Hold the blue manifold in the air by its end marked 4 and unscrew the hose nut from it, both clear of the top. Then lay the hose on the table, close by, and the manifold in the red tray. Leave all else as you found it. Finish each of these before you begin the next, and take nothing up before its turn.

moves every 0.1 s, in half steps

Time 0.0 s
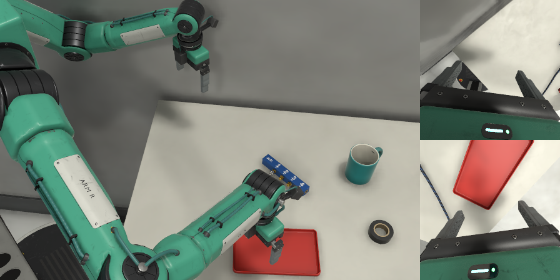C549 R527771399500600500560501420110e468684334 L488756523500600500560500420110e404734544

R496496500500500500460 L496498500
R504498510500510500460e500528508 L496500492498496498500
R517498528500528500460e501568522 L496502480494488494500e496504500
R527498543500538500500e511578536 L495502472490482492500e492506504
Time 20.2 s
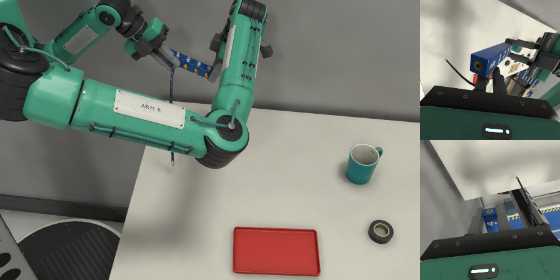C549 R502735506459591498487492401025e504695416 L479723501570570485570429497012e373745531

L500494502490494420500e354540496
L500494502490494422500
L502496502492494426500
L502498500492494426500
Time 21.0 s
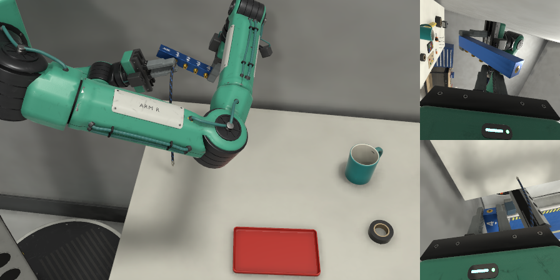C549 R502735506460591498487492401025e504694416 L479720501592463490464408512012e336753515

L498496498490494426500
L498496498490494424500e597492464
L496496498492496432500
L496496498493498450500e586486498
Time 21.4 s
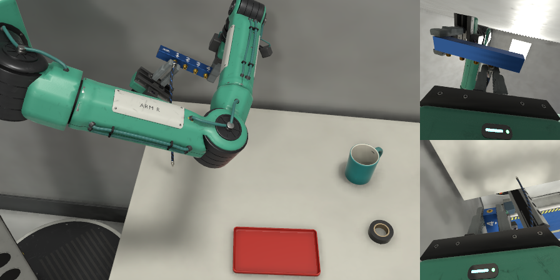C549 R502735505459591497488492401025e504695416 L478720501559419499420441515012e354751507

L496494498495498474500
hold
hold
hold
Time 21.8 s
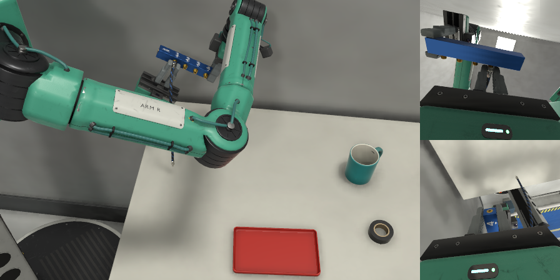C549 R501734505458591497489492401025e504695416 L478720501550413501414451515012e359750507

hold
L500500502502502516511
L502500504505504536500
L498500504505504556500
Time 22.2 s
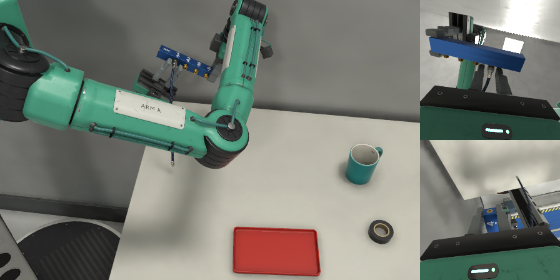C549 R502735506458591498488492401025e504695416 L479720501560420498421440516023e353751509

L498502502508506572500
L498504500510506576500
L498506500510506576500
L498504500508506574500
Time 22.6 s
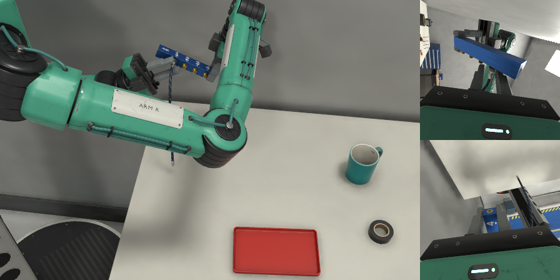C549 R501734506458591498488492401025e504695416 L479721501593464490465407512023e337753516

L498504500508506574500
L498504500508506574500
L494504500510506574500
L494504500510506576500e601488542
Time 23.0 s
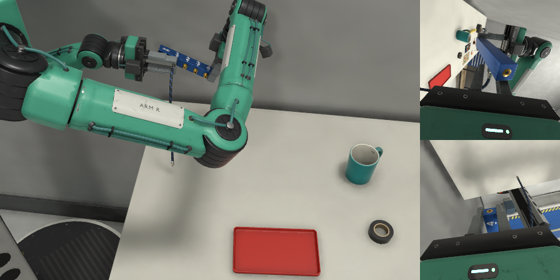C549 R502735506458591498488492401025e504695416 L479722501597518485519402506023e344752525

L494504500508506576500
L494504500508506578500
L492504498510506584500e660452516
L492500498510506576500
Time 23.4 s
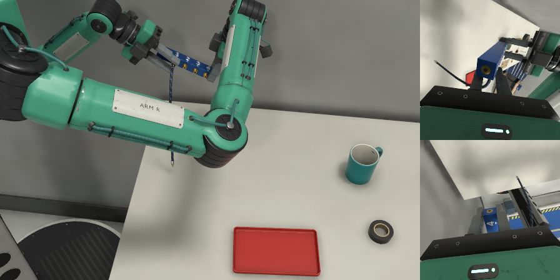C549 R502735506458591498488492401025e504695416 L478723501570570484570429496023e373746530

L492496500507506558500e608450507
L492496500503504536477e564462514
L492498500500500516500e528480513
Le508494506
